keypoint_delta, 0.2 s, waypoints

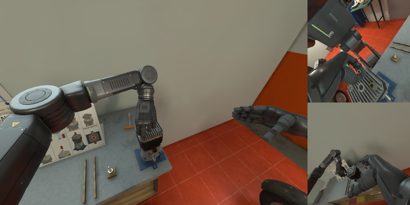R 302 268 252, -97 17 -14, -14 6 99, 96, tips 15 -12 123, 21 106 124, 4 106 125, -13 107 122, -28 104 102. L -45 384 306, 0 100 0, 1 0 100, 5, tips 16 -36 124, 24 -54 125, 7 -57 124, -10 -43 56, -22 -42 51. Base. Camera 639, 0 61 79, 100 0 0

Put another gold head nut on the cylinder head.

R500500500t500500500m500500500r500500500 L502501501508500493488500508t498488496i500503499m499508496r500500500l500500500 B500500500
